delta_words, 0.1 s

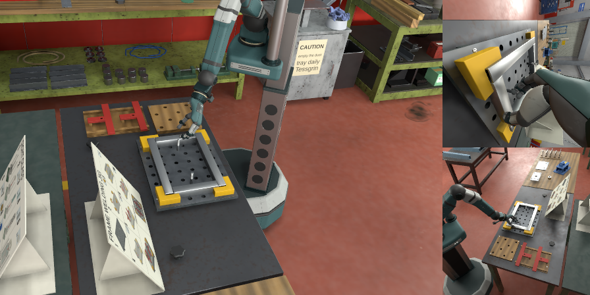R -50 1109 1510, -64 76 -13, 30 10 -95, 42, tips 15 18 124, 23 76 125, 7 76 125. Base. Camera 1196, 6 61 79, 100 -10 0

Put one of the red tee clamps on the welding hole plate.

R right 5 up 32 away 2 tipaway 0 close 1t500500500i500499500m500500500 B500500500
